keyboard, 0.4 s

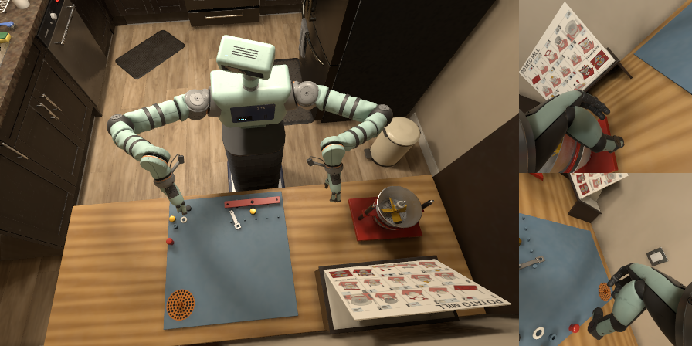R -291 920 311, -14 99 -4, 51 3 -86, 28, tips 13 12 90, 13 67 92, 5 36 62. L 263 1011 389, 0 100 0, -30 0 95, 43, tips 13 -12 105, 18 -67 106, 4 -67 105. Base. Camera 1207, -1 90 43, 100 1 0

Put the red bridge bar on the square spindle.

L> a93 f24 w9 e4
